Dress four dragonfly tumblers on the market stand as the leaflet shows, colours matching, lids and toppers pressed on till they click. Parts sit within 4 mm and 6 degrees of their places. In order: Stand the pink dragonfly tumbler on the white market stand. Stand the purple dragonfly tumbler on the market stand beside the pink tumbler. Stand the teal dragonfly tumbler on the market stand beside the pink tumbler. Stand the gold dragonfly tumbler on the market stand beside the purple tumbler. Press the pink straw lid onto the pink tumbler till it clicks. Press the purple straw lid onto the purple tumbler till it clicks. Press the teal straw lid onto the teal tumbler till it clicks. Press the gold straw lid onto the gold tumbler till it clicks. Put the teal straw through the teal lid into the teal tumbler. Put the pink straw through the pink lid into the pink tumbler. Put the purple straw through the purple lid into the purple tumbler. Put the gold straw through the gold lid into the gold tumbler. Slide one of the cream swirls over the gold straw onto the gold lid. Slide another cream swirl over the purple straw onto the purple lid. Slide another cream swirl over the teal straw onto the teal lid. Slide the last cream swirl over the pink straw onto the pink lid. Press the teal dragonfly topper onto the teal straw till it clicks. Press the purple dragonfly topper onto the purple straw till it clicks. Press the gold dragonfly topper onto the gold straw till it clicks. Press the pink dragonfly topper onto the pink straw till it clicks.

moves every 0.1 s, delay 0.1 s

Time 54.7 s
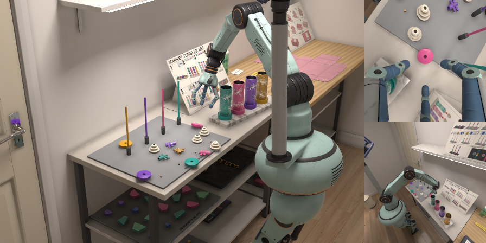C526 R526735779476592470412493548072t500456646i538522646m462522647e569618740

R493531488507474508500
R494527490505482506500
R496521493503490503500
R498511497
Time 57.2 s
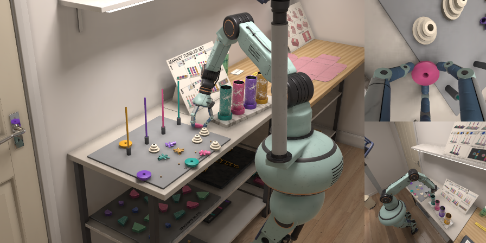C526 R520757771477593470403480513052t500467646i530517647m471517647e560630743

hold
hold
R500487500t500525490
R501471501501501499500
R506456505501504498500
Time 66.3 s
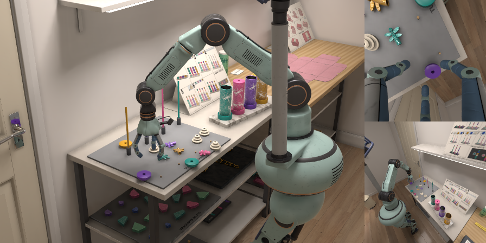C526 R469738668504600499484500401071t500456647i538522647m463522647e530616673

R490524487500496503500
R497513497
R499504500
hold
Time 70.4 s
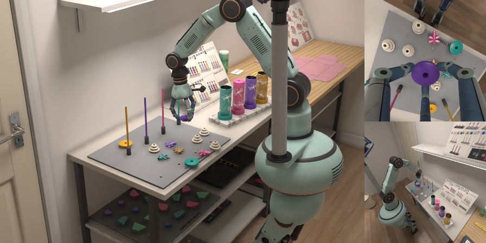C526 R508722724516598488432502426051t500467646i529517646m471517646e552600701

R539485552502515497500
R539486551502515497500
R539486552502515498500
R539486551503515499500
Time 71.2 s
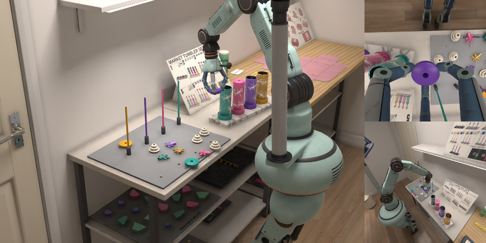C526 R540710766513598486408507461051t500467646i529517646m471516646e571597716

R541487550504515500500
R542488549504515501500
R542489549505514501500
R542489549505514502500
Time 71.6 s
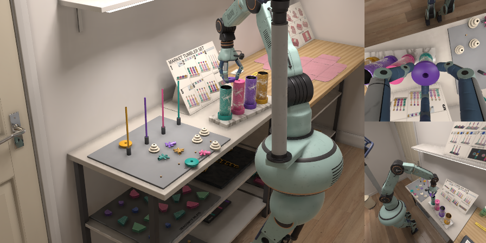C526 R560704790509599489401507486051t500467646i529517646m471516646e579598724

R543490548506514502500
R543493547506514502500
R542498546506513503500
R539504542506512503500
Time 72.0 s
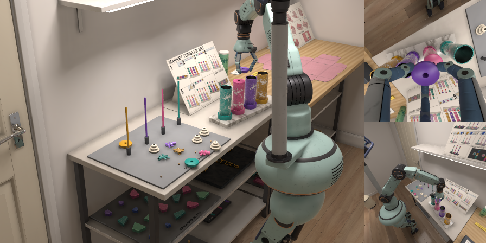C526 R576700808504600494400504505051t500467646i529517646m471516646e588603733

R527510529504508502500
R513513515502504501500
R504510506
R501505502501501500500
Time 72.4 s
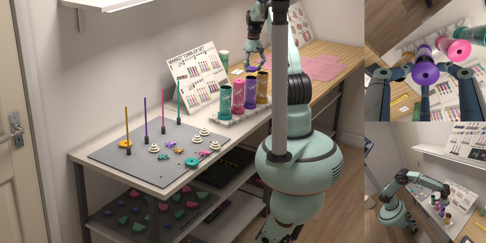C526 R589704822500600499402500518051t500467646i529517646m471516646e594609741

hold
R500500500501500500500
R500500500i469483484m531483484
hold
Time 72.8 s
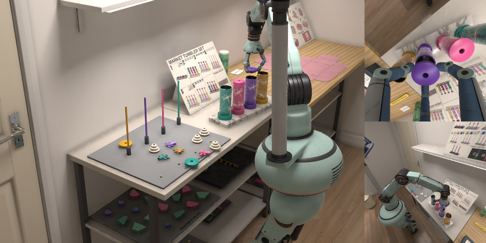C526 R589705822500600500402500519051t500467646i529517646m471516646e594610741

R500501500
R500506499
R501511499
R500514499
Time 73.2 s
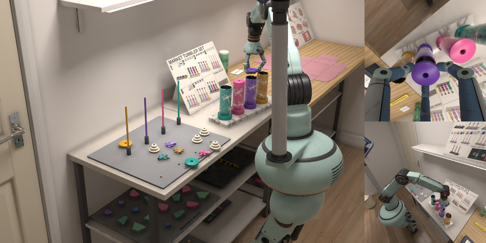C526 R589707822500600500402500519051t500467646i530517646m472517646e594610742

R500514499
R500513500
R500512500
R500512500
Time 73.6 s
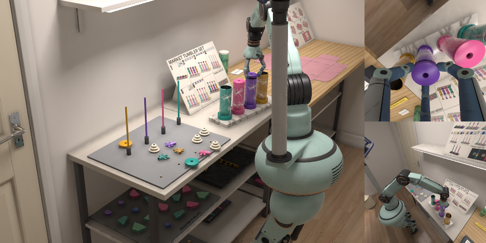C526 R589713822500600500402500519051t500467646i530517646m472517646e594611743

R500512500
R500512500
R500515500499500499500
R500515500i470482485
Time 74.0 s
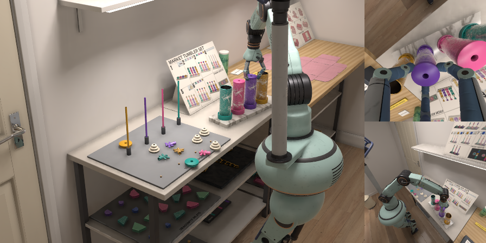C526 R589715822500600501402500519051t500467645i529517645m472517646e594613744

R500513500
R500506500
R500498500
R500490500
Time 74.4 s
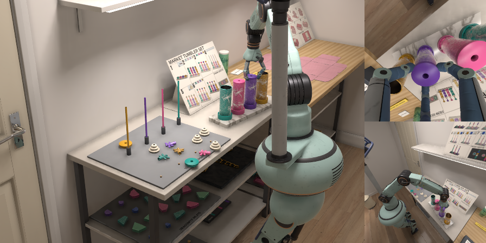C526 R589715822501600500402501519050t500467645i529517645m472517646e594613744

R500483500
R500486500
R500494499
hold
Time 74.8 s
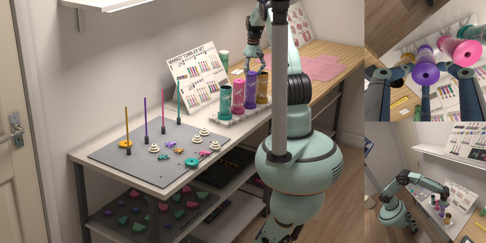C526 R589710822501600500402501519051t500467646i530517646m472517646e594611743

R500499500
R500500500
R500505500i468483485m529481485
R500510501
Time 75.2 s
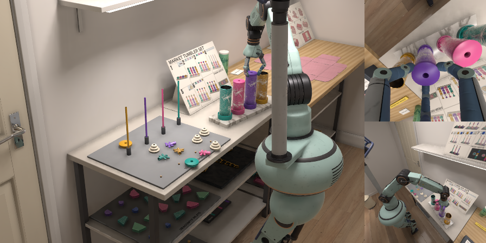C526 R589710822501600500402501519051t500467646i530517646m472517646e594611743

R500511501
R500509500
hold
R500501500
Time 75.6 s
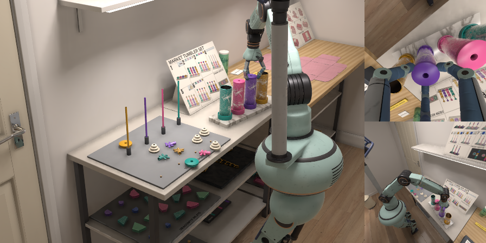C526 R589715822501600500402501519051t500467646i529518646m471517646e594613744

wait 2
R500501500t500518494i476486490m524486490
Rt500506499i491495498m509495498
Rt500499500i501500500m499500500
Rt500497500i502502500m497501500
Rt500496500i504503500m496502500
Rt500494500i505503500m494504500
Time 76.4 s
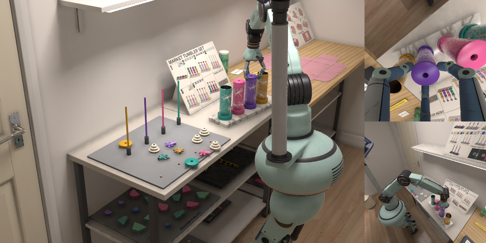C526 R589715822501600500402501519056t500464646i531518646m470518646e594613744

Rt500496500i504502500m495503500
Ri502501500m497502500
hold
hold
R499487499
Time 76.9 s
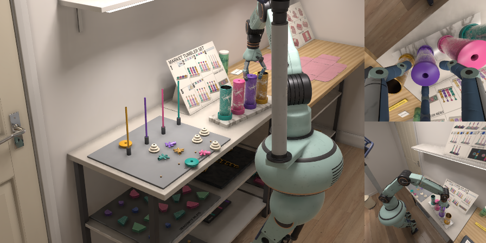C526 R589715822501600500402501519066t500459646i536521646m464521646e594613744

R497475495500499500500t500497500i503501500m498501500
R487472479499493499500
R476478462497487498500
R468487451497484498500
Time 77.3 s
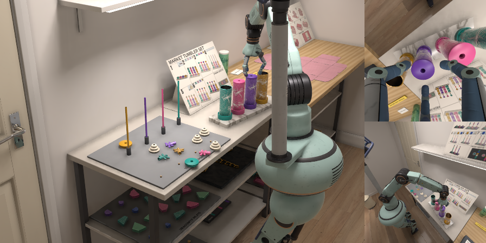C526 R588708820501600500401501517069t500458646i537521646m463521646e593608740

R465496447497483498500
R466502446497483498500
R466506446497482498500
R466508445497482499500
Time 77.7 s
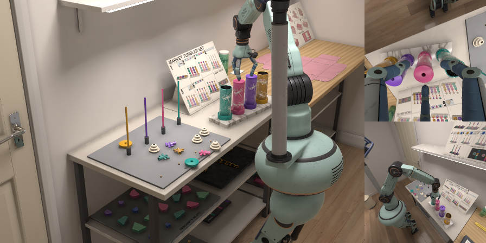C526 R572704796505600497401505490071t500456646i538522646m463522646e587597725

R467509445497482499500
R468511446497482499500
R468513446497482500500
R469515446498482500500
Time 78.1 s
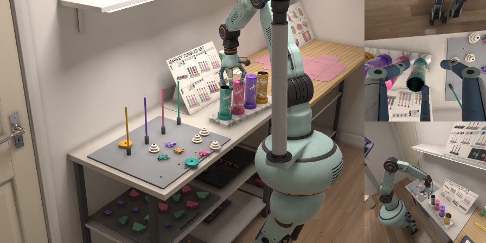C526 R558708772509600495407506463071t500456646i538522646m463522646e581591713

R469515446498482501500
R470516446498482501500
R470517446498482501500
R470518446498481502500
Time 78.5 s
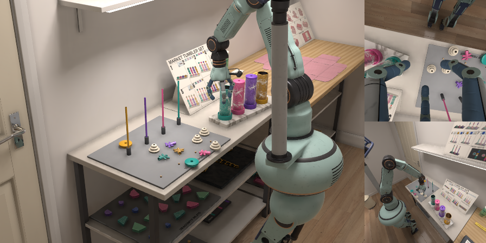C526 R545714749510599496421505439071t500456646i538522646m463522646e576589705

R471518447498481502500
R472518446499481502500
R472519446499481503500
R472521446499481503500
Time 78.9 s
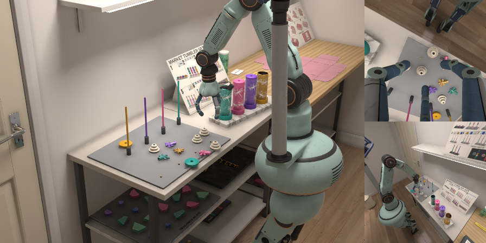C526 R532722725509600497441503419071t500456646i538522646m463522646e569590698

R473522447499481503500
R473523447499480504500
R474525448499480505500
R476529452500482505500
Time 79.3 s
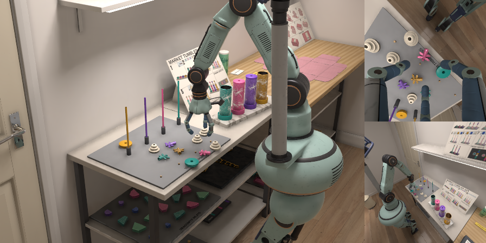C526 R521732702506600499468501405071t500456646i538522646m463522646e558593690

R479532459500484504500
R486530473499489503500
R493524487499495502500
R497514496
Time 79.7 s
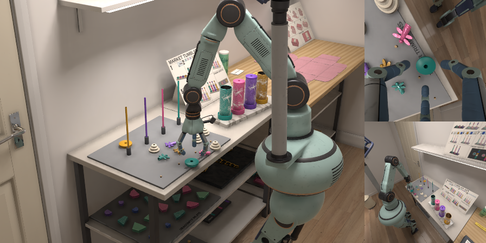C526 R512744684501600500491500400071t500456646i538522646m463522646e545601683

hold
hold
hold
R499509502
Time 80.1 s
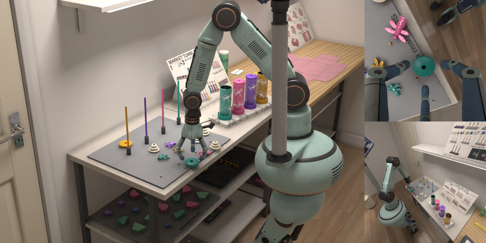C526 R511748683500600500492500400071t500456646i538522646m463522646e542604683

R498518503
R499520502
R500516500
R500509500
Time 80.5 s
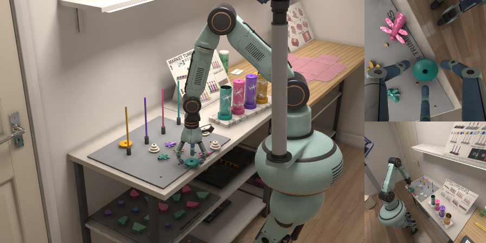C526 R511754684500600500492500400071t500456646i538522646m463522646e538608684

hold
R500500500
Rt500505500i496498500m504498500
hold
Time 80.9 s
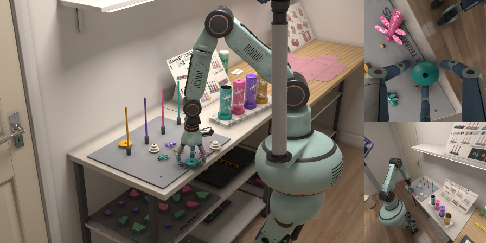C526 R511756684500600500492500400071t500457646i538522646m463522646e536610684

Ri496498500m504498500
Rt500504500i496498500m504498500
Rt500504500i496498500m504497500
Rt500504500i496498500m504497500
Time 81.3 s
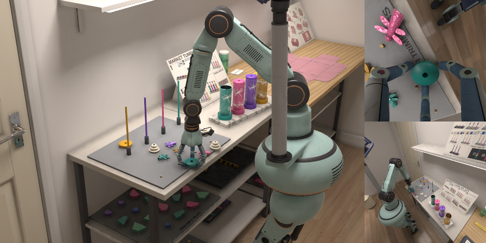C526 R511756684500600500492500400060t500463646i533519646m467519646e536610684

Rt500504500i496498500m504498500
Rt500499500i496498500m500500501
Rt500504499i495497498m506497498
Rt500514496i483490494m518489493
Rt500523492i473484488m529483486
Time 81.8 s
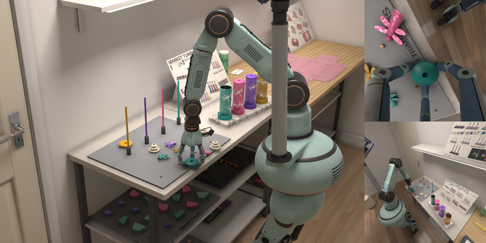C526 R511756684500600500492500400053t500465646i530517646m470517646e536610684

Rt500525490i471483485m530482484
hold
Rm530483485
Ri472483486
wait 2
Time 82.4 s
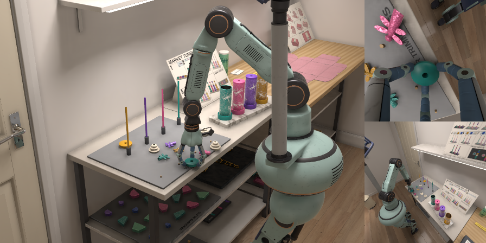C526 R511756684500600500492500400050t500467646i529517646m471517646e536610684

R500487500
R501474503
R505465515500506499500
R511463529500512498500
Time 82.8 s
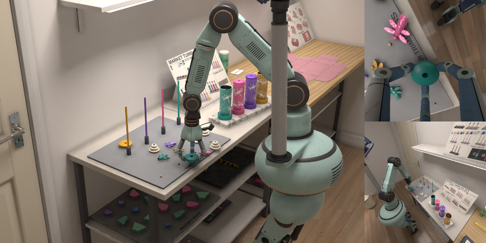C526 R511749685500600500491500400050t500467646i529517646m471517646e540606684

R515463542500517497500
R518466549500519496500
R519469553500520497500
R520471554501520497500
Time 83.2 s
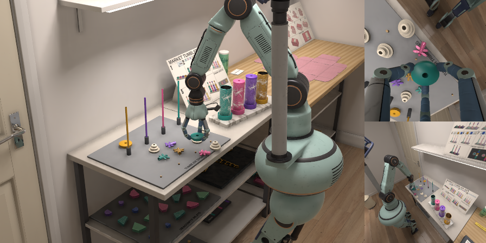C526 R517735701504600499469500405050t500467646i529517646m471517646e555595691

R521472556501521497500
R521474556501521498500
R522475556501520498500
R523475556501520498500
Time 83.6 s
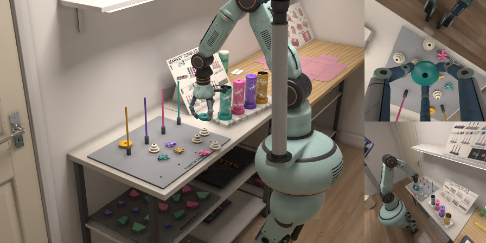C526 R527721727506600497439502421050t500467646i529517646m471517646e567590698

R523475556502519499500
R523476557502519500500
R524477557502519500500
R524479556502518500500
